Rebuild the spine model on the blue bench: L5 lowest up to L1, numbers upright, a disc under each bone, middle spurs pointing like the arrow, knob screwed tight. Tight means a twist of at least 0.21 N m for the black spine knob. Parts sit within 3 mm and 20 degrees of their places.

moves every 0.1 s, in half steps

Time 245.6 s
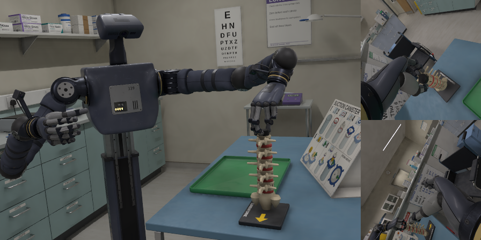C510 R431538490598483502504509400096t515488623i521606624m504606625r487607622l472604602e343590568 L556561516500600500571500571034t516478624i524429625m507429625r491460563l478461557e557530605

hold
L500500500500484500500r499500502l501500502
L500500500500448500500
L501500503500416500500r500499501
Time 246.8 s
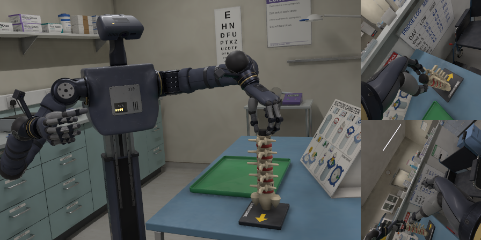C510 R431538490598483502504509400096t515488623i521606624m504606625r487607622l472604602e343590567 L556561517499600500429499571035t515478624i524429625m507428626r490460566l479461560e561524612

L498500499500400500500
L500500500502410501500t500495500m500506500
L499502502503444499500t500495500i500504500m500505499
Lt501500500i500504500m500501499
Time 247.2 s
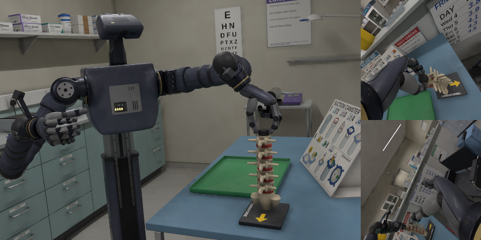C510 R430538490598483502504509400096t515488623i521606624m504606625r487607622l472604602e343590568 L556560516500600499402500519026t514474625i524433625m507433626r490460566l479461560e552521600

Lt501499499i500499500m500502499
Lt501494499i499500500m499504499r500500499l500500499
Lt500492498r500500497l500500497
L498502499502510501500t500494499
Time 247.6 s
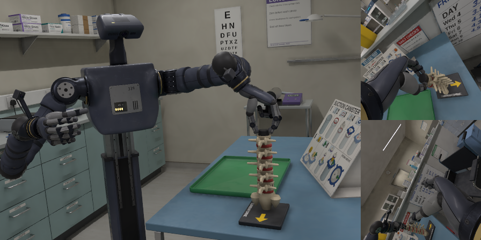C510 R431538490598483502504509400096t515488623i521606624m504606625r487607622l472604602e343590568 L556561517500600500402500517025t515474624i524433625m506434625r490460565l479461559e552521599

L500502500500544500500t500494499i500502500r500500497l501500497
L502500501499578502500i500503499m500504499r500500497l501499497e545502562
L502500501499596502500
L500500500499598502500t499493498r500500497l500500498
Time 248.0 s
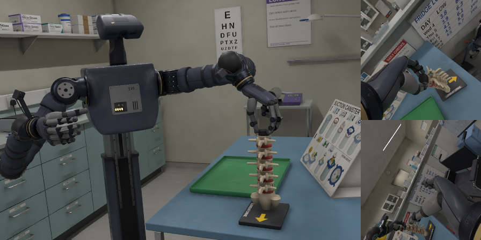C510 R431538490598483502504509400096t515488623i521606624m504606625r487607622l472604602e343590568 L556561517500600501416499554024t516473624i524433625m506434626r490460561l479460555e559522609

L500500500500598500500t498492498i499503499m501504498r500499497l500500498
L498500499500598500500t498491498i499504499l500500498
L500500500499596502500r500499498l500499498e515516531
L501500498497596501500
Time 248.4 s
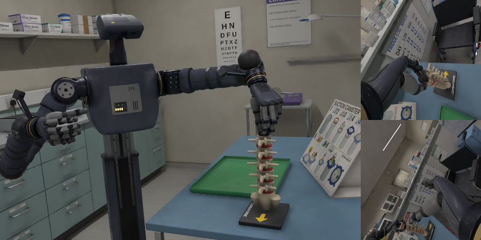C510 R431538490598483502504509400096t515488623i521606624m504606625r487607622l472604602e343590568 L556561517500600501481499598024t515473624i523434625m506434625r490459558l479460553e564526618

L501500498497594501500r499499498l500499499
L498500499500594500500
L499500497500596500500
L498502499499594502500t499493498i500503499m500504499r500499499l500499499
